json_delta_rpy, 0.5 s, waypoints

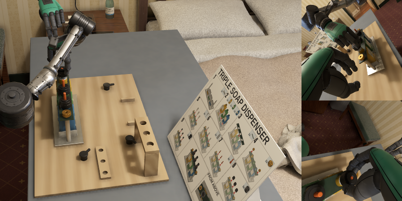R 494 97 165, 4 4 -100, -65 76 0, 28, tips 15 24 124, 23 66 125, 6 67 125, -10 43 56, -22 42 51. L 472 281 202, 13 -27 -96, -16 94 -28, 20, tips 15 -29 125, 24 -64 125, 6 -64 126, -10 -40 66, -21 -39 59. Base. Camera 483 -1174 902, 20 80 -56, 98 -22 4

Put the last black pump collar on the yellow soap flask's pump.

{"right": {"position": {"x": -0.5, "y": 0.0, "z": -11.6}, "grip": 0.13, "thumb": {"thumb_x": -0.1, "thumb_y": 8.4, "thumb_z": -1.8}, "index": {"index_x": -0.4, "index_y": -2.2, "index_z": -0.5}, "middle": {"middle_x": -0.1, "middle_y": -6.0, "middle_z": -2.0}, "ring": {"ring_x": -0.2, "ring_y": 0.2, "ring_z": -0.4}, "little": {"little_x": 0.7, "little_y": -0.9, "little_z": 0.6}}, "left": {"position": {"x": -0.1, "y": 0.0, "z": 0.0}, "thumb": {"thumb_x": 0.1, "thumb_y": 0.2, "thumb_z": 0.0}, "middle": {"middle_x": 0.0, "middle_y": 0.1, "middle_z": 0.0}, "ring": {"ring_x": 0.0, "ring_y": 0.0, "ring_z": 0.2}, "little": {"little_x": -0.5, "little_y": 0.0, "little_z": -0.5}}, "base": {"forward": 0.0, "left": 0.1, "turn_left": 0.0}}
